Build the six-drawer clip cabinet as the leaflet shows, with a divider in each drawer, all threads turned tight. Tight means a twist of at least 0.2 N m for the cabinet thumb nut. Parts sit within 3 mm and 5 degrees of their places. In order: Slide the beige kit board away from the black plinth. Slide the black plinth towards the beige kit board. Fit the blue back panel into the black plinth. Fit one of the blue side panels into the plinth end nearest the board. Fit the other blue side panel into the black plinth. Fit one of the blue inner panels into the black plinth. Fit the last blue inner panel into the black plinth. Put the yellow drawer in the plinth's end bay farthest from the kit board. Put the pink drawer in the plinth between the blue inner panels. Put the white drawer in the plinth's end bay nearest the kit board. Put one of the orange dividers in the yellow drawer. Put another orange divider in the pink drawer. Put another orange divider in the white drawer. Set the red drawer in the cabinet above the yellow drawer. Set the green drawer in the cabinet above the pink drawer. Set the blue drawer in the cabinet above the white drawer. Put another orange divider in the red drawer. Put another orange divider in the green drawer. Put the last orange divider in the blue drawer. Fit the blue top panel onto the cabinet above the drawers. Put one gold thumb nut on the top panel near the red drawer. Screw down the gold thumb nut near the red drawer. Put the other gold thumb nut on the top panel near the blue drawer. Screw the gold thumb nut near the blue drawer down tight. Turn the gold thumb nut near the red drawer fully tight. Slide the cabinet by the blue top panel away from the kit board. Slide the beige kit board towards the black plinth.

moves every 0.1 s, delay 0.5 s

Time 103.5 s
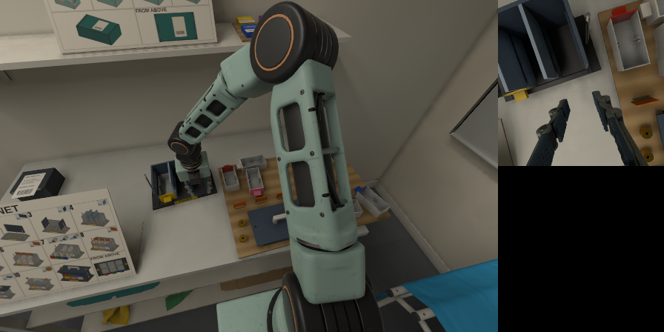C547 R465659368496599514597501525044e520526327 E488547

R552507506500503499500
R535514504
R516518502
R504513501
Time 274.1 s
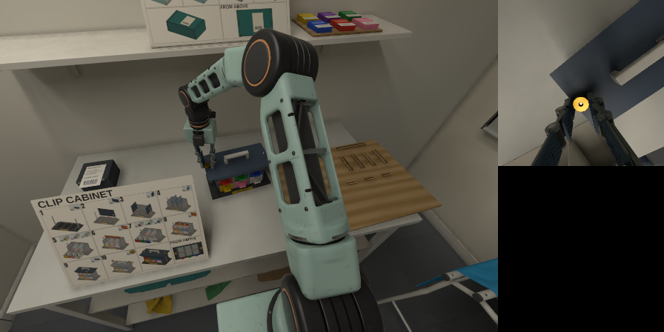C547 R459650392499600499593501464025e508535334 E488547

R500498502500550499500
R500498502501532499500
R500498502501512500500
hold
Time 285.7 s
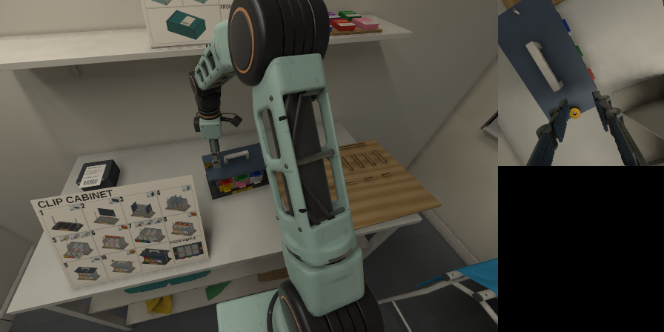C547 R476639383499600500524500403044e510520318 E488547

R556521470499466499500
R554520471499467500500
R555521471499467500500
R555520471500467499500
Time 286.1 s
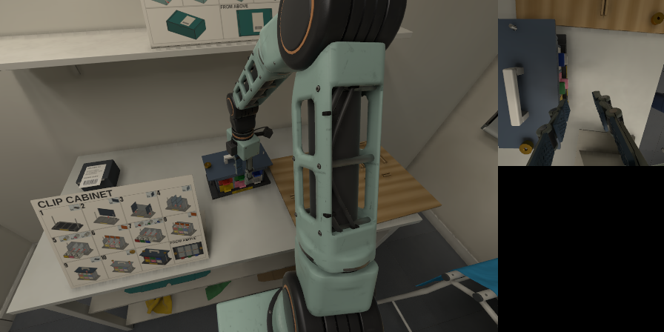C547 R500648371499600500567501426044e524515313 E488547

R555521471500467499500
R552522472500468499500
R546523476499472499500
R530523484499482499500
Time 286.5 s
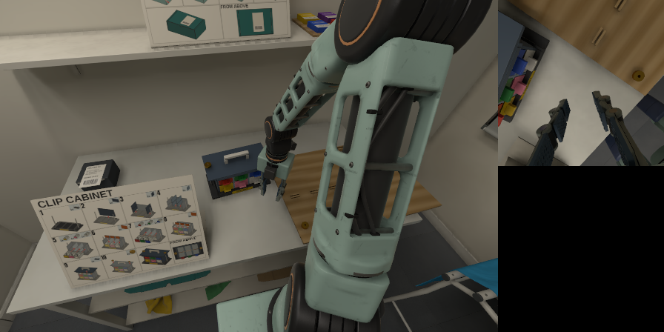C547 R524657358499600499595501468044e538514310 E488547

R514523492500491499500
R504515497
hold
hold
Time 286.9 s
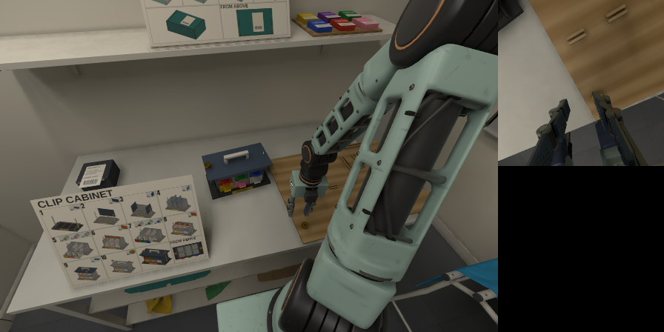C547 R546666346499600499599501514044e552517309 E488547

hold
hold
hold
R501500501
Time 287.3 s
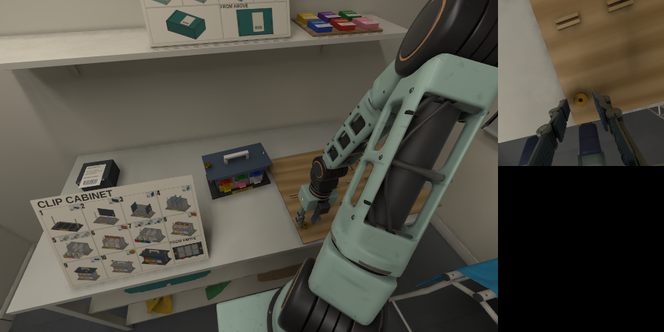C547 R550673344499600500598501522044e554520313 E488547

hold
R500499501
hold
R500500500
hold
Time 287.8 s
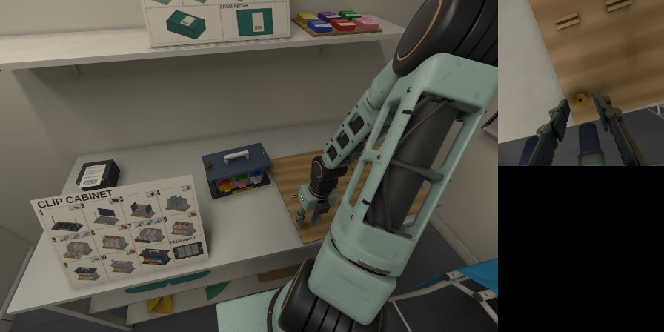C547 R550673344500600499598500522044e554520313 E488547

R500501500500497500500
R499502499500492500500
R499503499500488500500
R499504499500484500500
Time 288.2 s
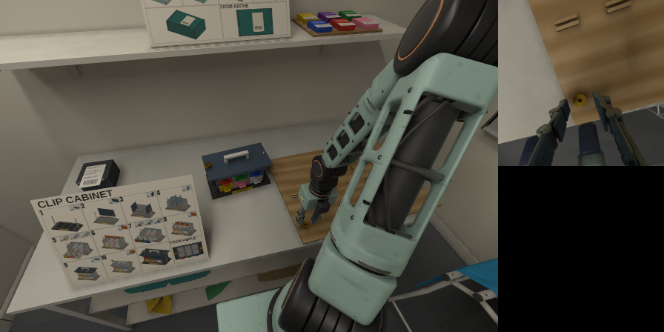C547 R550673344500600499598500522044e554520313 E488547

R499508499500485500500
R499513499500491500500
R500512500500496500500
R500506500
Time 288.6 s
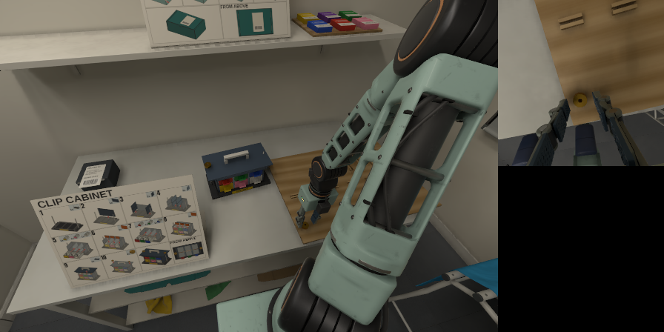C547 R550674344500600500594500535044e555521313 E488547

hold
hold
R500500500500500500460
R500500500500500500460
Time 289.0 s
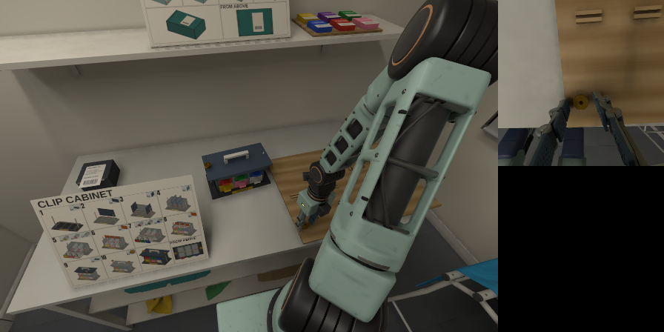C547 R549678343500600499589501546044e555524317 E488547

R500500500500500500460
R500500500500500500468
hold
hold
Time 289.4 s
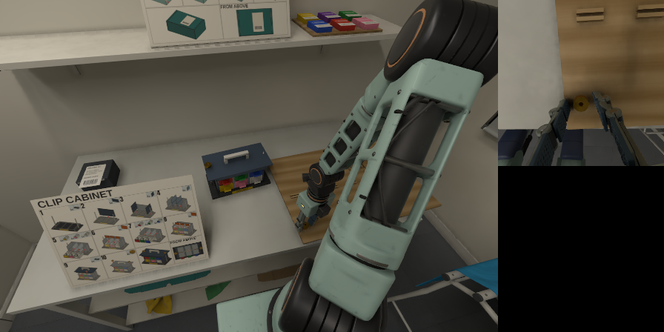C547 R549678343500600499589501546038e555524318 E488547

hold
hold
R499491502500497500500
R497483506500492500500
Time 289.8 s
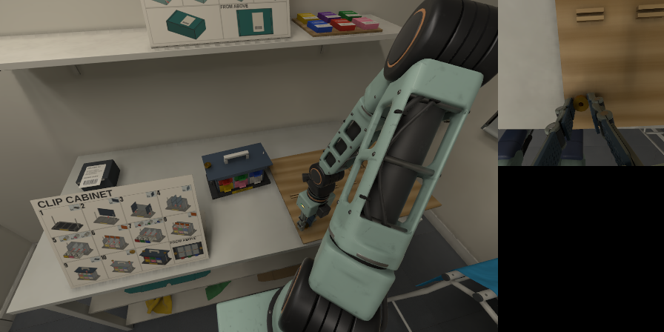C547 R549678343500600499589501546025e555524318 E488547

R493482512500482500500e513494485
R490485519500473500500e515500491
R489485524500468500500e512502494
R487484524500466501500e511503496
R487484523500466501500e511504498
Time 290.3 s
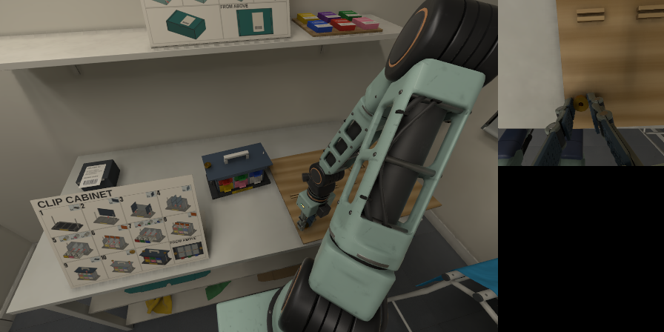C547 R549676344500600499587500549025e556522314 E488547

R487484524500465500500e510506500
R487485525500465500500
R487485524500466500500
R487484524500466500500
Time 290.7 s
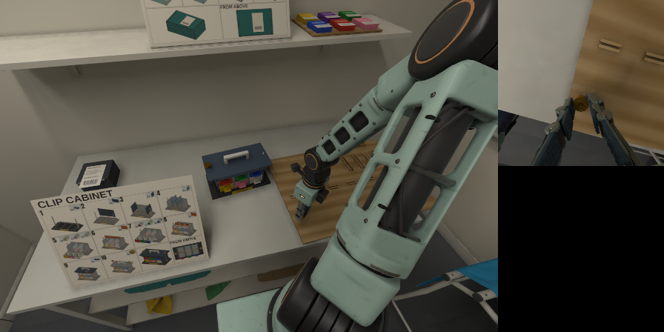C547 R545669352500600499561501579025e561522311 E488547

R487484523500466501500
R487484524500466501500
R487485524501466500500
R487485524501466500500
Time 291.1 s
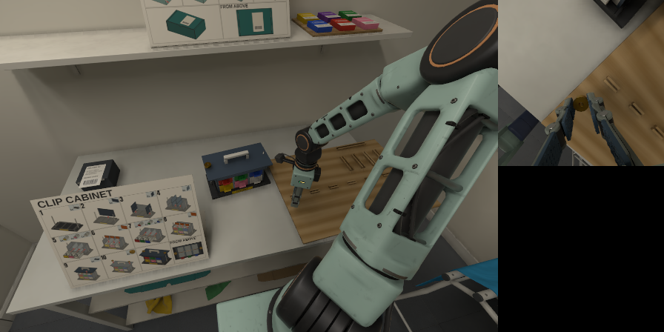C547 R539661363500600499513501599025e565525312 E488547

R487484524500465500500e507514511
R487484524500466500500e507515512
R487485524500467500500
R487484524500466500500
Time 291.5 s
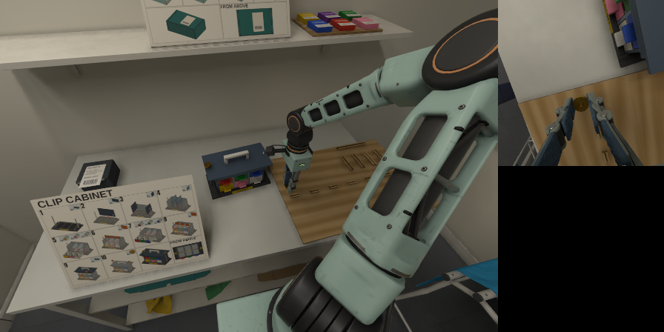C547 R533654373500600499463501593025e568529315 E488547

R487484524501466500500
R487484524501466501500
R487484524500466501500
R487484524500465500500
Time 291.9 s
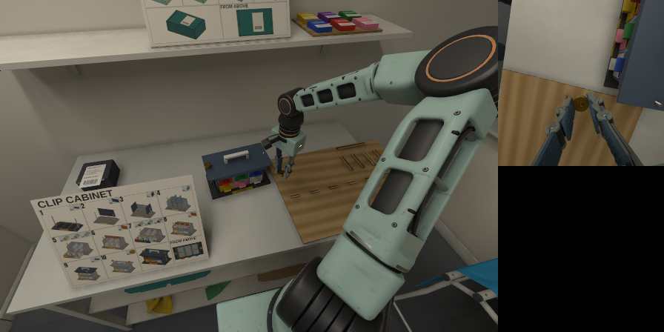C547 R527647385500600499418501557025e570536321 E488547

R487487523501466500500e493516516
R487498523501467500500e493520518
R489511520501472500500e493521518
R493520513501482500500e496519514
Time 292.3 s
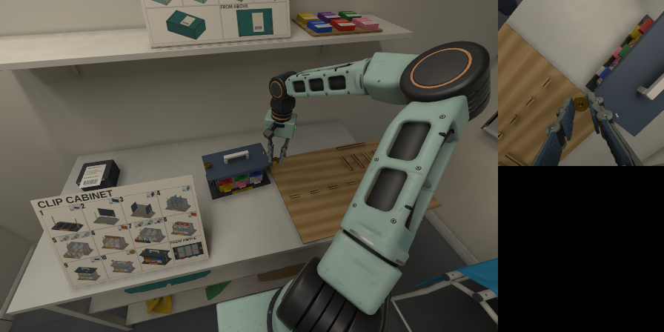C547 R522640394499600499401500515025e569542327 E488547

R497523505501492500500
R500515501
R500505500
hold
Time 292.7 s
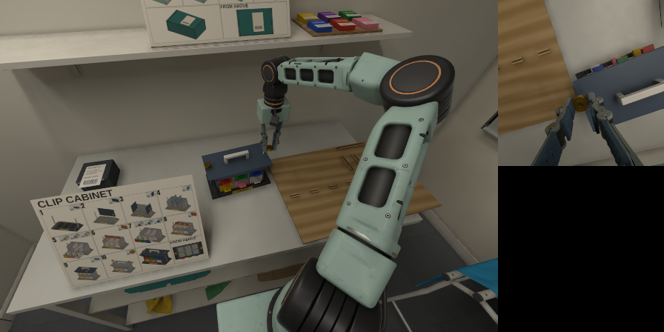C547 R516639405500600499407499462025e566550335 E488547

hold
R500500501
R499500503500501500500
R498501505
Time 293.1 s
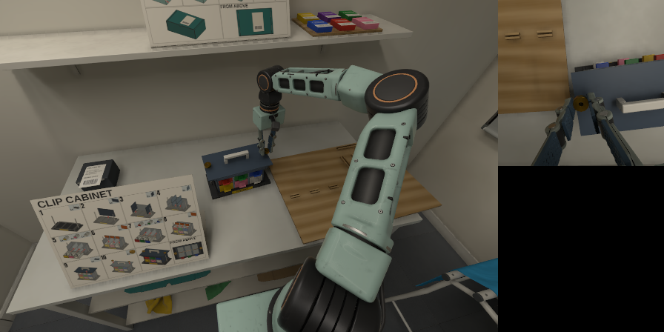C547 R515645407500600500410500456025e566554337 E488547

R497501505500502500500
R497501505
R497500505500501500500
R498501505500501500500
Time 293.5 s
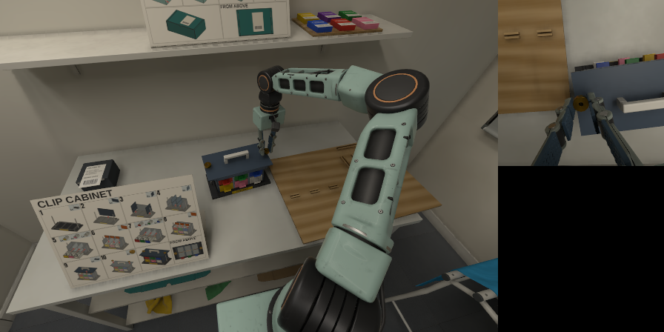C547 R515645407500600500410500456025e565554337 E488547

R498502504500501500500
R498503503500501500500
R499504502
R500505501
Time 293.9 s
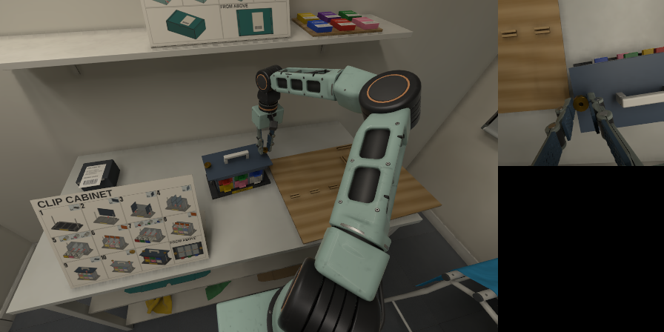C547 R514645409500600500409500458025e563555339 E488547

R501505500
R500506499
R500506500
R500504500
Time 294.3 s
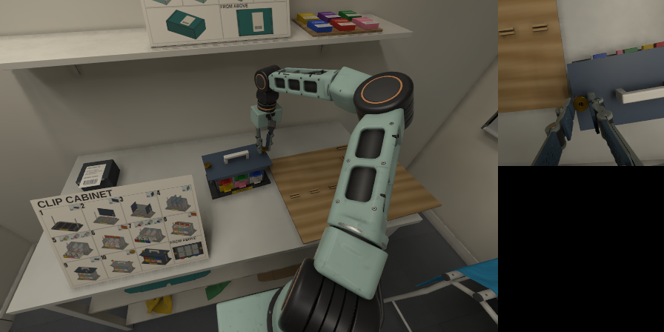C547 R513647411500600500409500459025e562556340 E488547

R500500500
hold
hold
hold
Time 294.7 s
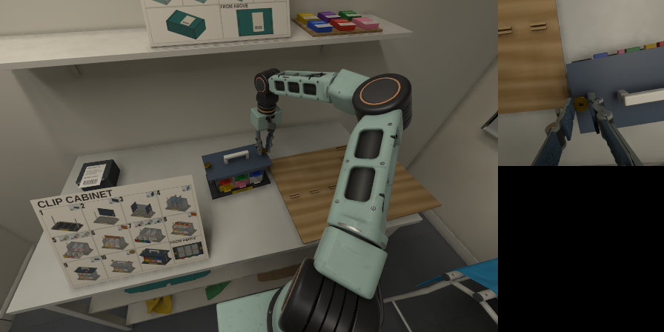C547 R513649411500600500409500459025e562557341 E488547

hold
hold
R500500500500509500500
R500500500500528500500
R500501500500542500500
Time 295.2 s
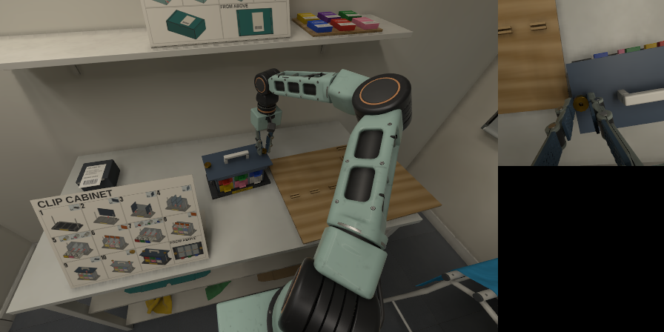C547 R513649411500600500409500459025e562557340 E488547

R500501500500547500500
R500501500500547500500
R500502500500547500500
R500502500500548500500
R500501500500547500500
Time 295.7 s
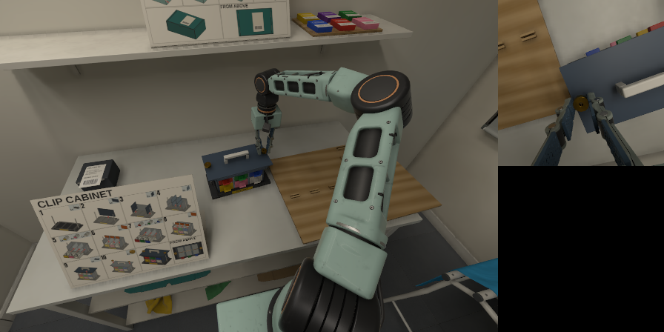C547 R513649411500600500400500504025e560554340 E488547

R501501500500548500500
R501501500500548500500
R501502500500547500500
R500501500500548500500
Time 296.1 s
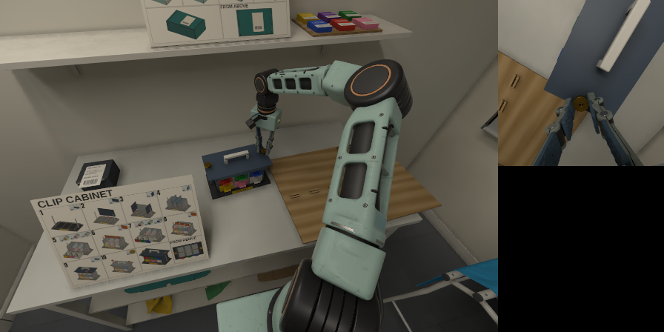C547 R513649411500600500426500568025e556549339 E488547

R500501500500548500500
R500501500500548500500
R501501500500548500500
R501502500500547500500
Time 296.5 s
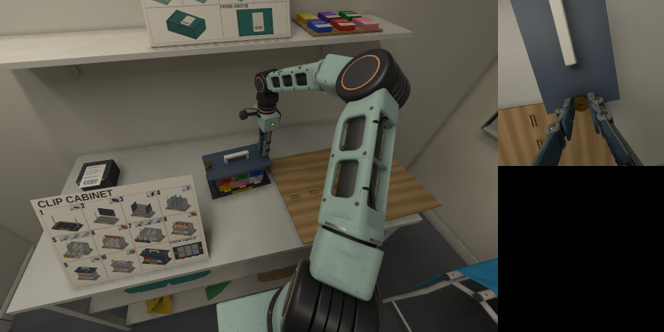C547 R513649411500600500480500598025e551545339 E488547

R501501500500547500500
R500501500500547500500
R500501500500548500500
R500501500500548500500
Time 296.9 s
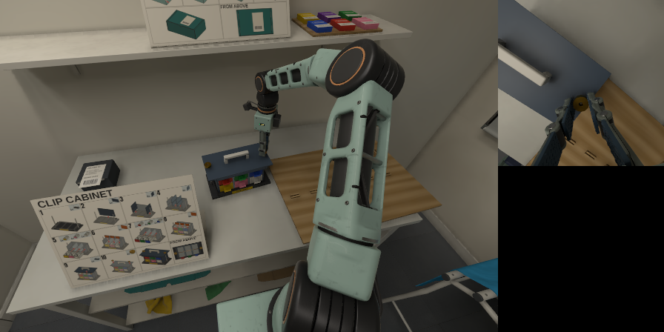C547 R513649411499600500550501587025e545541338 E488547

R501501500500547500500
R501501501500547500500
R501501501500547500500
R500501501500548500500
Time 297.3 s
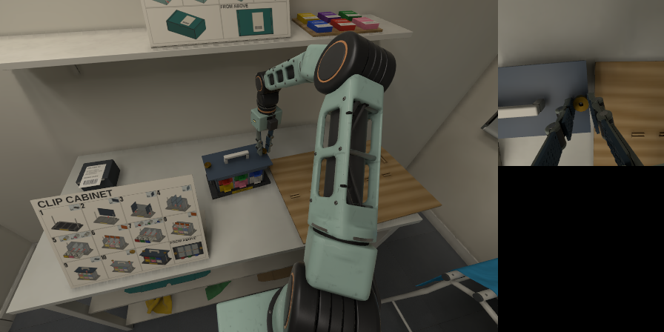C547 R513649411499600500597501524025e539538337 E488547

R500501501500548500500
R501501501500547501500
R501501501500547500500
R500501501500548500500
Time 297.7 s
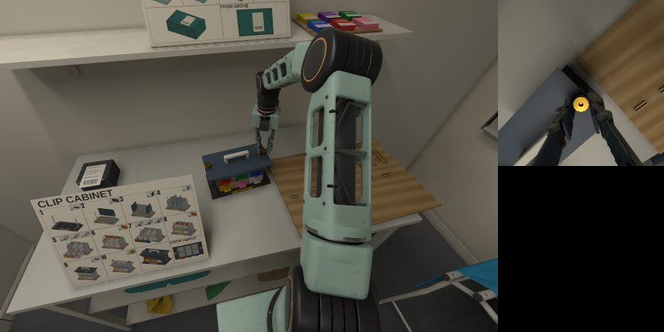C547 R513649411500600500589500455025e532536336 E488547

R500501501501547500500
R500501501500548500500
R500501501500548500500
R500501501500548500500
